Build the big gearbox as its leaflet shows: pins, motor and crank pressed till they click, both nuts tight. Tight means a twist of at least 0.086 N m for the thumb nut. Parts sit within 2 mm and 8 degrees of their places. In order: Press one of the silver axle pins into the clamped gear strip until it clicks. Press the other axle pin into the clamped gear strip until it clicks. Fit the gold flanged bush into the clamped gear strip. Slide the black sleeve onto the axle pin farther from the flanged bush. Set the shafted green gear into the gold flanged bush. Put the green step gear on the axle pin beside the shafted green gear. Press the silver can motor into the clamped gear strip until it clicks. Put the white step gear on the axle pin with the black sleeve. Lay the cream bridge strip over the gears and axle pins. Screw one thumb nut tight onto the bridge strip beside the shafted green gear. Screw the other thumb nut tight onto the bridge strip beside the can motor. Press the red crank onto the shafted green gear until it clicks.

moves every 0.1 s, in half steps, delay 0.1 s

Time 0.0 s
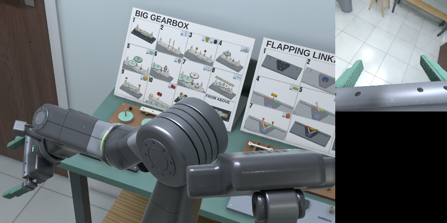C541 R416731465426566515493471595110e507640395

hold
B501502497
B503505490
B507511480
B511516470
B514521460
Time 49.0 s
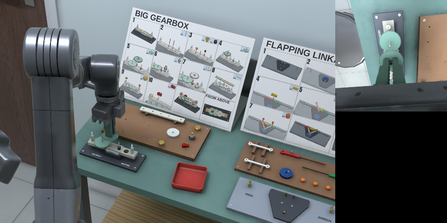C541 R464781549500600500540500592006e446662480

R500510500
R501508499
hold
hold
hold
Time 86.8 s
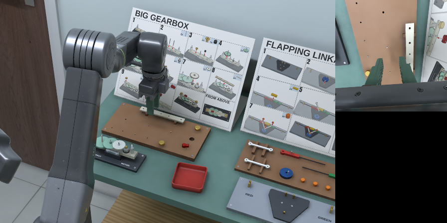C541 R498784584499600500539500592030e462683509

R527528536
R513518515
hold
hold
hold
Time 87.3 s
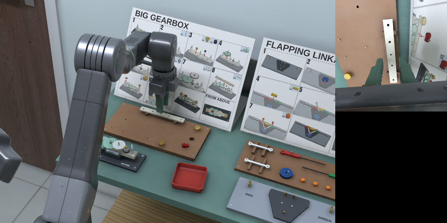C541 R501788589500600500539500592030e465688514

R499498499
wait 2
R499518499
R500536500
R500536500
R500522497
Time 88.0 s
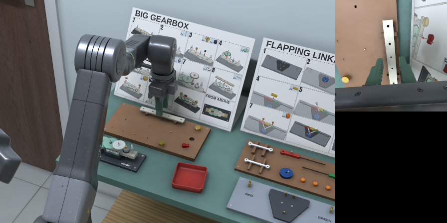C541 R501793589500600500539500592030e465690516

R500510497
hold
hold
R500498497500500500470
hold
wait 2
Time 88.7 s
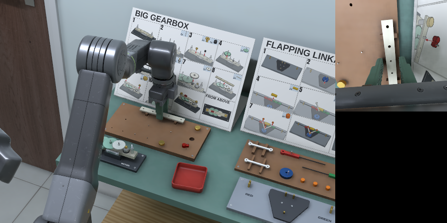C541 R501796589500600500539500592030e465691517

hold
hold
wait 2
R497480497
R494460492
R478448474
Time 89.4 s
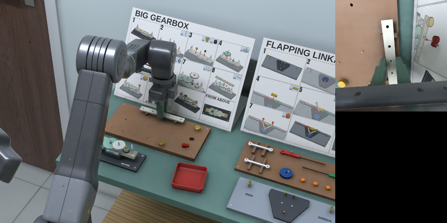C541 R501793589500600500539500592017e465688515

R459446454
R444454440
R438468432
R436480428
R435484426
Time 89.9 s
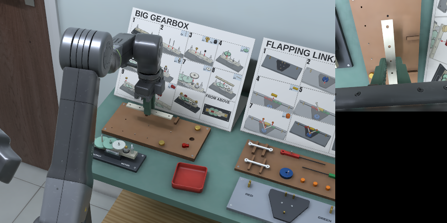C541 R490782576500600501539499592017e458676502

R433488428
R433494428
R436498428
R441502432
R453508448
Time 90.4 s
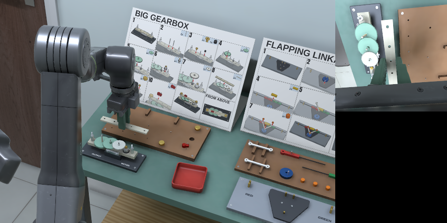C541 R470780555500600501539499592017e447663483

R470512467
R487508485
hold
hold
hold
hold
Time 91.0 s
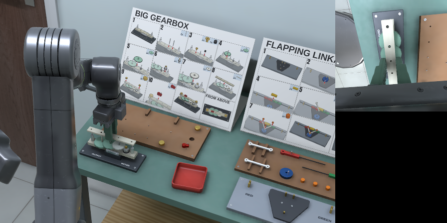C541 R464782549500600500539500592017e446662481

R500504497
R500508497
R500508497
R501508499
R501506499
hold
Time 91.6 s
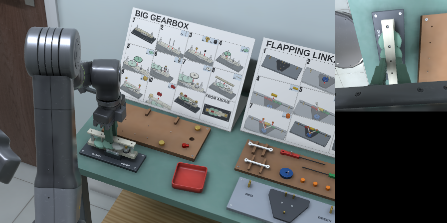C541 R465784549500600500539500592017e446663482

hold
hold
R500502497
R499504499
R499506499
R501506499
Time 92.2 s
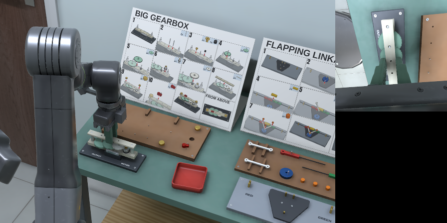C541 R464785548500600500539500592017e446663483

R501504499
hold
hold
R500500497
R500502497
R499504499
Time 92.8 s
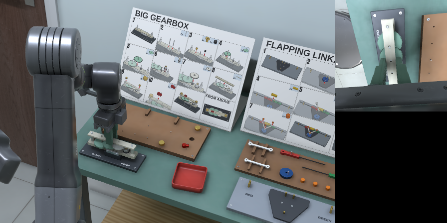C541 R465786548500600500539500592017e446664484

hold
hold
R501500499
hold
hold
R501500499500500500510
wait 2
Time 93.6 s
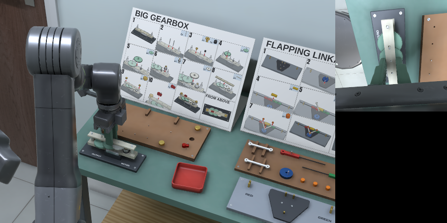C541 R465787548500600500539500592017e446664484

R499500499
hold
hold
hold
R506480500500496500500
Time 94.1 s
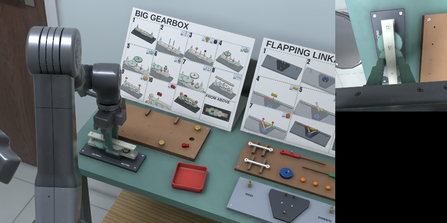C541 R464787549500600500539500592027e446664484

R514464502500484500500
R540470513500452500500
R565484524500422500500
R576492529500408500500
R578496531500404500503
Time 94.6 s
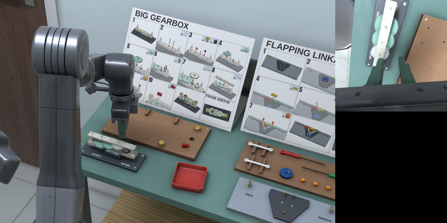C541 R477781554499600500488500599027e451665485

R578498531500404500500
R579498529501404499500
R579500529500404497500
R578502528500404497500
R576504530500404500500
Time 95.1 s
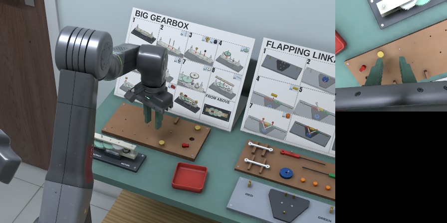C541 R499781563500600500414500550030e462671495

R578506531500404500500
R578510531500404500500
R576512530501404499500
R576516530501404499500
R573522527500408500500
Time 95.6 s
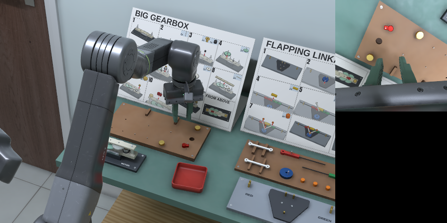C541 R521784572500600500407500462030e474682505

R555528520500430500500
R533528511501458499500
R514516505501480499500
hold
hold
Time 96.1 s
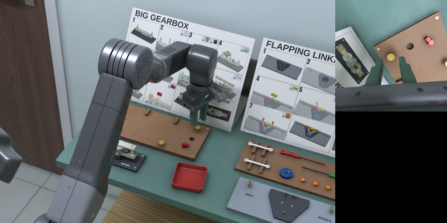C541 R529790575500600500428499431030e480689509

hold
hold
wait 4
R499518499
R499536499
R499534499
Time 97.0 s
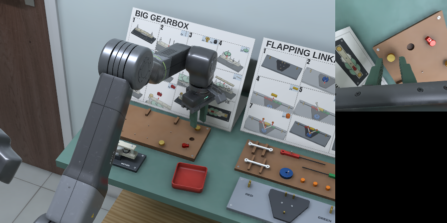C541 R529794575500600500428500431030e480690511

R499520499
R499510499
hold
hold
R499498499501498499470
